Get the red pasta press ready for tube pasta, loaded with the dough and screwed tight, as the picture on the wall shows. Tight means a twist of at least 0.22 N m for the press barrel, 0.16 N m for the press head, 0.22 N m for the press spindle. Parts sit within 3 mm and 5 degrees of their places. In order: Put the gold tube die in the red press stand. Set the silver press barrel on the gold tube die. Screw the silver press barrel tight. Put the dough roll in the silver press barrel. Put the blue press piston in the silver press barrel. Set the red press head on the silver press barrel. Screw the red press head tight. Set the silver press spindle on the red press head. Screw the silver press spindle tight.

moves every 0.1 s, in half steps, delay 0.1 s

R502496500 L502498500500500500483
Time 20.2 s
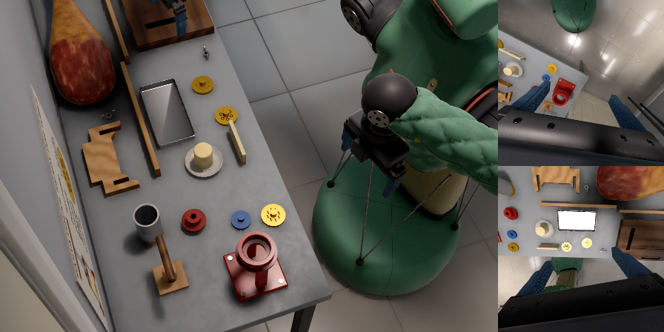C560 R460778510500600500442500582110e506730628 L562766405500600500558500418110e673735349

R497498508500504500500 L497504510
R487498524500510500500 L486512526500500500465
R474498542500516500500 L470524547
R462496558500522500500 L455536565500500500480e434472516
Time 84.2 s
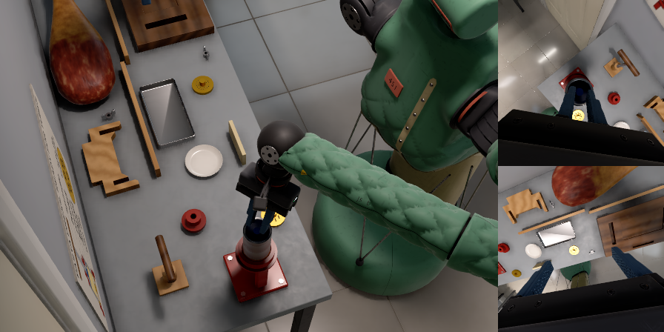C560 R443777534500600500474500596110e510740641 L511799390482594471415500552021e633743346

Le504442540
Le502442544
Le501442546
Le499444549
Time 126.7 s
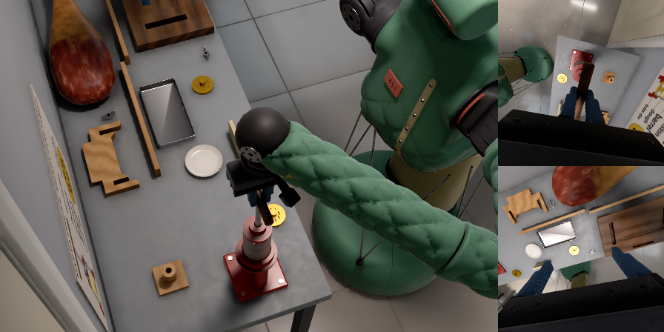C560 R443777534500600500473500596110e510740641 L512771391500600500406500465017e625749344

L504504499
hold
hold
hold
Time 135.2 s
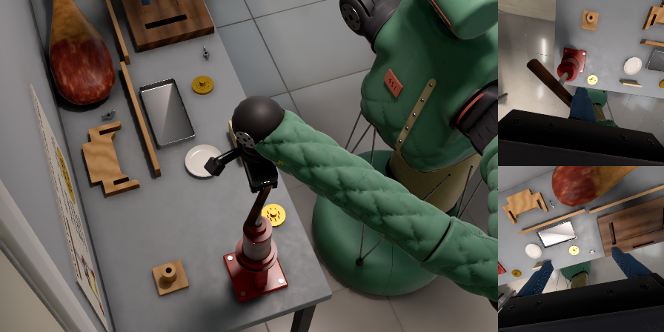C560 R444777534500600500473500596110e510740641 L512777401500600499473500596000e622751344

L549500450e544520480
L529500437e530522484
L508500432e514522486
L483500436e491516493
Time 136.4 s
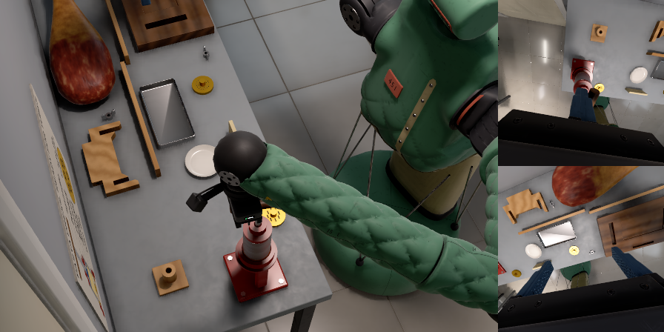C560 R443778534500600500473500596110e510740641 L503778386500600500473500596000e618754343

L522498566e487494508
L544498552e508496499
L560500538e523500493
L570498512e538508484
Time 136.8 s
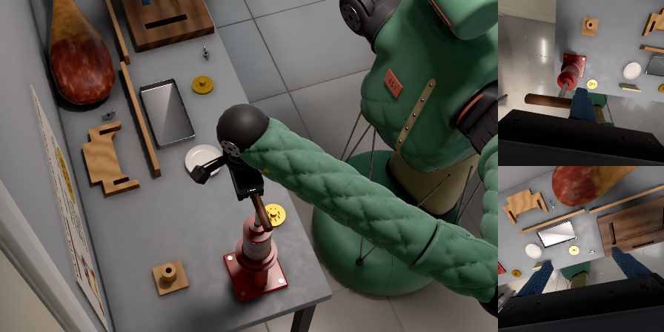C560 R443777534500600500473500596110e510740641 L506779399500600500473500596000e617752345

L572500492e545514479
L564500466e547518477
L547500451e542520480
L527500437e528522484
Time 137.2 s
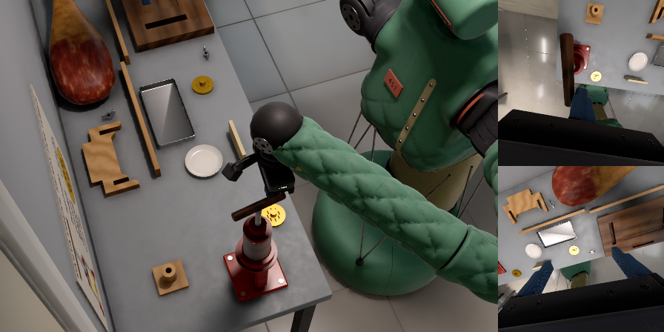C560 R444777534500600500474500596110e510740641 L519779398499600500473500596000e628753341

L508500432e514520488
L490498443
L481498454
L478498471
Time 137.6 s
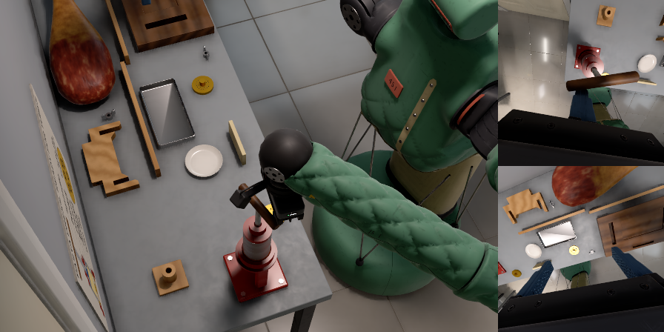C560 R443777534500600500474500596110e510740641 L521779385500600500473500596000e634757338

L481498483
L486498488
L488498490
L488498490
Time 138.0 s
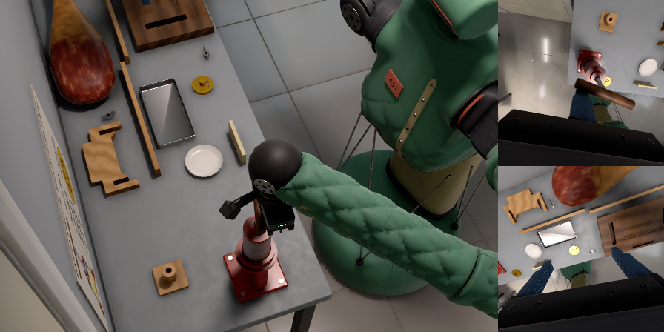C560 R444777534500600500473500596110e510740641 L517779382500600500473500596000e631758338

L489498492
hold
hold
hold
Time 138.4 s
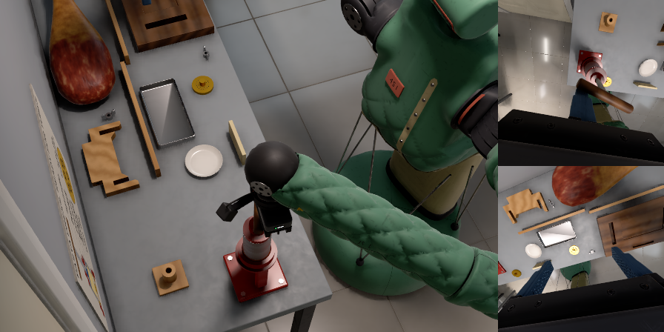C560 R444777534500600500473500596110e509740641 L517779381501600500473500596000e630758338

L500500500499498504500
L505500503e504496501
L509490507499498504500
L513474508
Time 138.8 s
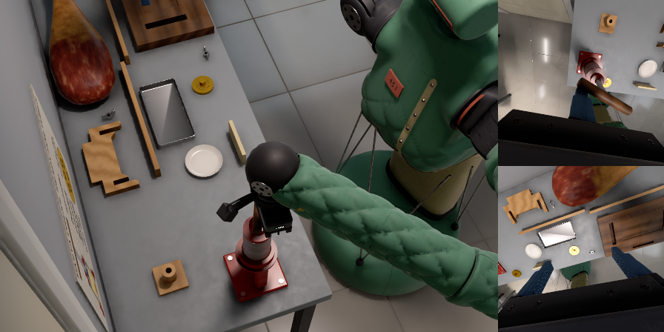C560 R443778534500600500474500596110e509740641 L516780381500600500473500596000e631757338

L513456508
L513444504500500502528
L521430503e496474513
L535420501500502500540e508470513
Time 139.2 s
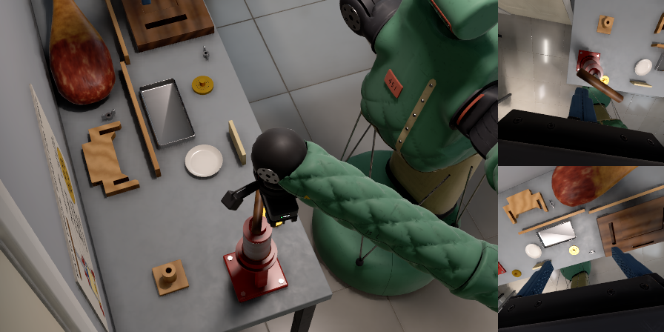C560 R444777534500600500474500596110e510740641 L518771382499600500472500596010e632755339

L563422503500502500534e539458515
L590438505500500500540e568460512
L608454507500500500527e581478502
L606470507500500500533e570504492
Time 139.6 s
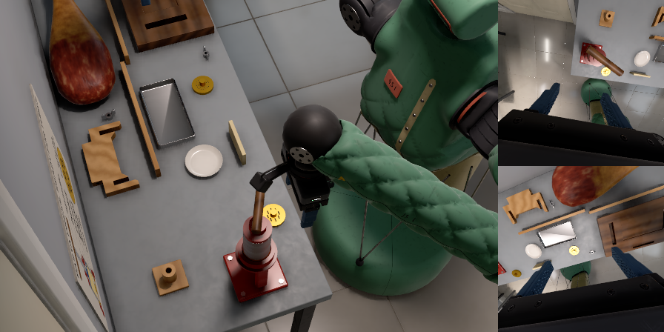C560 R443778534500600500473500596110e510740641 L532757383499600500473500596082e642746342

L589484503e557512490
L573492502e547514491
L555498502e533512493
L545498504
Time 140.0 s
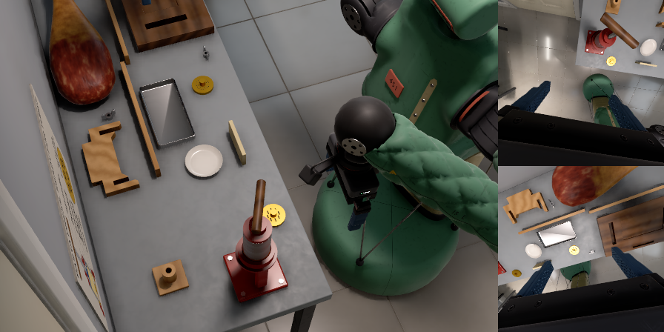C560 R444777534500600500474500596110e509740641 L549754384498600500473500596110e656748340

L537496503
L531496502
L518498501
hold
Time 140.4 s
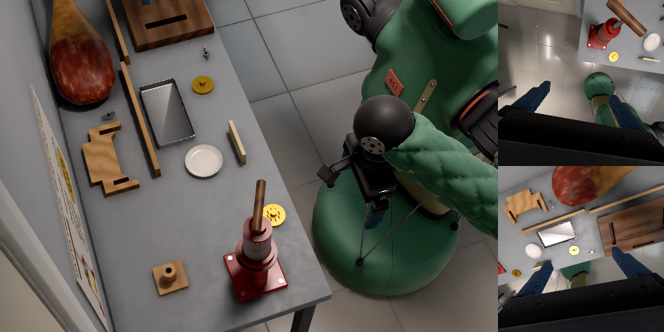C560 R444777534500600500474500596110e509740641 L555754384499600500473500596110e662749339

hold
hold
hold
hold
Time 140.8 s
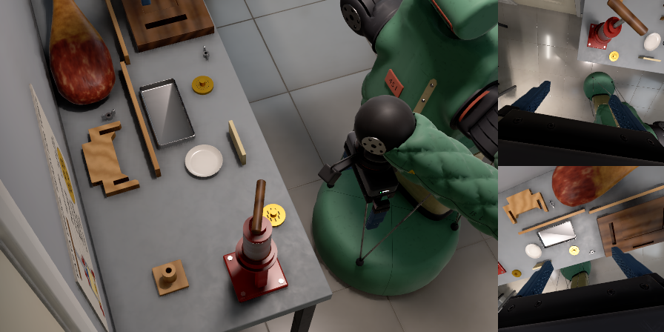C560 R443777534500600500473500596110e509740641 L555754385499600500473500596110e662750339

hold
hold
hold
hold
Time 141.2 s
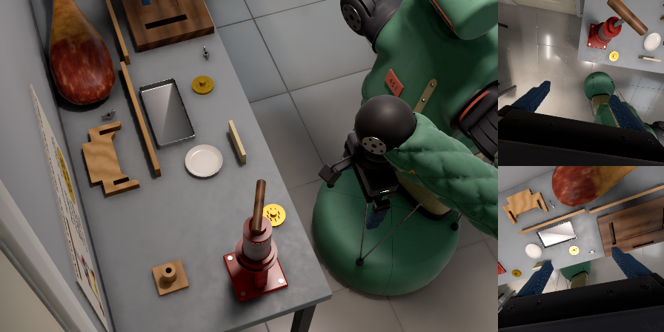C560 R444777534500600500473500596110e509740641 L556754385499600500473500596110e662750339

hold
hold
hold
hold
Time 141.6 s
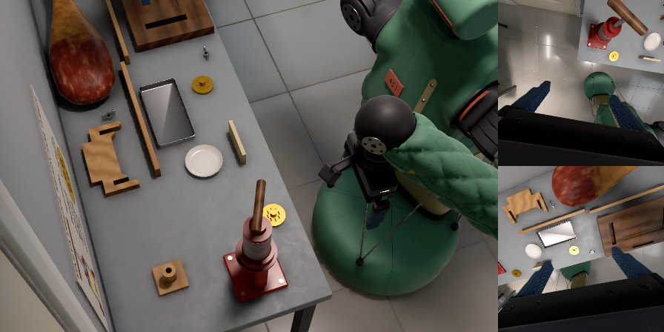C560 R443777534500600500473500596110e509740641 L555754385499600500473500596110e662750339

done
